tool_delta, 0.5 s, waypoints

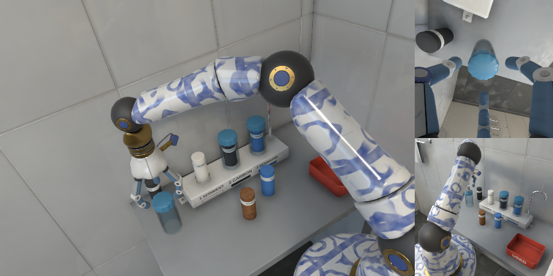R -220 600 539, 1 100 1, 31 0 -95, 75, tips 0 -46 147, 39 23 147, -39 23 147. Base. Camera 756, -10 63 77, 99 15 0

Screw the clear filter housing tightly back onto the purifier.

R500499527500500500490t500506500i494497499m506497499 B500500500
